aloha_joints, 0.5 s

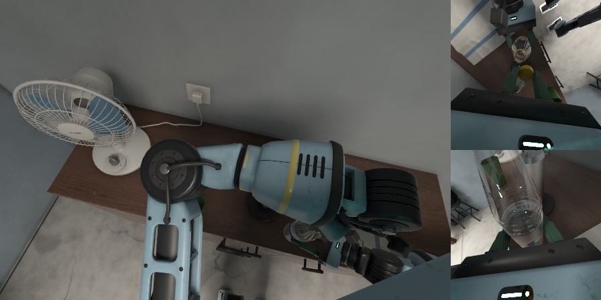R joints 97 46 -97 133 -152 28 -140, 393 6 75, 28 83 -47, 95 -32 1, 60. L joints 135 19 -81 109 -71 98 139, 392 30 255, 0 0 -100, -72 69 0, 31. Torso joints 385. Camera 270 248 745, 44 5 -89, 22 -97 6
[2.352, 0.333, -1.413, 1.908, -1.234, 1.716, 2.423, 0.28, 1.696, 0.802, -1.698, 2.313, -2.647, 0.486, -2.444, 0.55, 0.385]

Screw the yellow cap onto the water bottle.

[2.331, 0.255, -1.434, 1.863, -1.272, 1.686, 2.431, 0.00, 1.698, 0.803, -1.700, 2.314, -2.645, 0.488, -2.446, 0.46, 0.385]
